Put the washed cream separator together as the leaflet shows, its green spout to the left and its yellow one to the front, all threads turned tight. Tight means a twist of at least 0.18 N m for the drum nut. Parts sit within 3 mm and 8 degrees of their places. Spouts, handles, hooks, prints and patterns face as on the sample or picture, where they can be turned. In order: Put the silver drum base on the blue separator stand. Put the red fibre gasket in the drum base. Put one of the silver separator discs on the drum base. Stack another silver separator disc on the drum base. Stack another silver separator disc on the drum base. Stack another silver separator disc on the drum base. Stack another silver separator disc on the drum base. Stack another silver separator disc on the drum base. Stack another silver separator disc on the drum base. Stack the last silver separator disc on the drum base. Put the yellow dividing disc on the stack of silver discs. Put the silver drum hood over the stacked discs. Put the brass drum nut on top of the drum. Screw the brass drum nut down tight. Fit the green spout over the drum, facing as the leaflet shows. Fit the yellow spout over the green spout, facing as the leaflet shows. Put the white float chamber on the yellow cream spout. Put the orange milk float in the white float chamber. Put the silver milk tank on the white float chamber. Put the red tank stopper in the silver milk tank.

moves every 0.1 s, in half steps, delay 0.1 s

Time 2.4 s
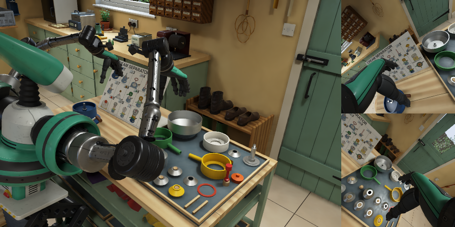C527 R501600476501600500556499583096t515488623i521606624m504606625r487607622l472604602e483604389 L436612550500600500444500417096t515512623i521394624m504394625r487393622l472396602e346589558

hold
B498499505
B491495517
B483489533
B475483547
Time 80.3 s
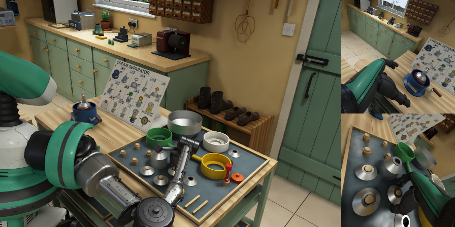C527 R512681478499600502487498599062t515508624i523585626m506585625r490540566l478539560e493640374 L345644567581558511514500401096t515512623i523394624m506394625r490460566l479461560e263640469

Rt500503500i500498500m500497500
Rt500505500i500496500m500495500
Rt500505500m500495500
Rt500505500i500496500m500495500
Rt500499500i500495500m500499500
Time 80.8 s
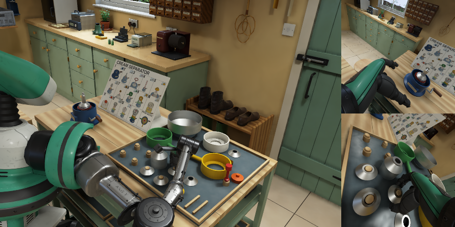C527 R512681477499600502487498599054t515512625i523582626m506581626r490540566l478539560e493640374 L345644567581558511514500401096t515512623i523394624m506394625r490460566l479461560e263640469

Rt500503500i500499500m500498500r500500499l501500499
Rt500505499r500500497l501501498
Rm500498499l501500497
Rt500505500i500498500m500497499r500500497
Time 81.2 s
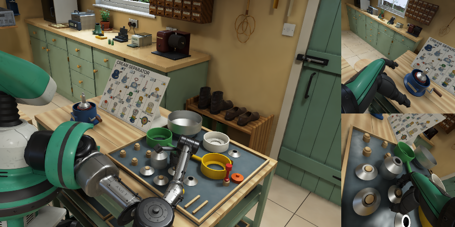C527 R512681477499600502487498599053t515513624i523581626m506580626r490540564l479539558e493640374 L345644567581558511514500401096t515512623i523394624m506394625r490460566l479461560e263640469

Rl500500498
Rr500501498
R500496500l500501499
R500480500
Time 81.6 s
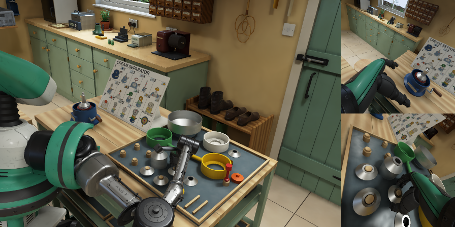C527 R512681477499600502487498599053t515513625i524580626m506580625r490541561l479540556e493640374 L345644567581558511514500401096t515512623i523394624m506394625r490460566l479461560e263640469

R498460502
R492436510
R481420517
R463418531e527490533
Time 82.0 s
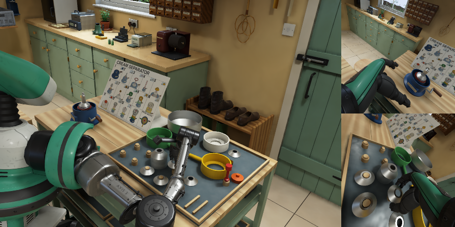C527 R510668479499600502487498599053t515512625i524580626m506580625r491541561l479540556e495638376 L345644567581558511514500401096t515512623i523394624m506394625r490460566l479461560e263640469

R447426544e535488547 Le500494502
R436442558498500500500e540480557
R430456564
R426470568
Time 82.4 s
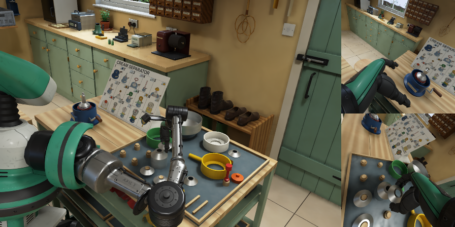C527 R499656490500600501487499599053t515512625i524580626m506580625r491541561l479540556e501635384 L345644567581558511514500401096t515512623i523394624m506394625r490460566l479461560e263639469

R422478570
R420482570
R422486570
R422488570
